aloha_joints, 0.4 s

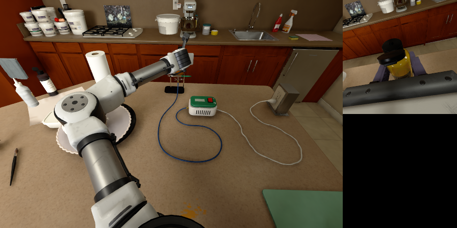R joints -43 102 86 91 -42 -51 113, 992 -45 1190, 94 -6 -34, -6 -100 1, 43. Torso joints 679. Base. Head 0 42. Camera 254 0 1478, 74 0 -67, 0 -100 0
[-0.752, 1.777, 1.500, 1.592, -0.730, -0.883, 1.964, 0.39, 0.679, 0.000, 0.000, 0.000, 0.000, 0.732]

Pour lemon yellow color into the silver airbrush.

[-0.736, 1.748, 1.490, 1.565, -0.728, -0.872, 1.936, 0.38, 0.679, 0.000, 0.000, 0.000, -0.001, 0.732]
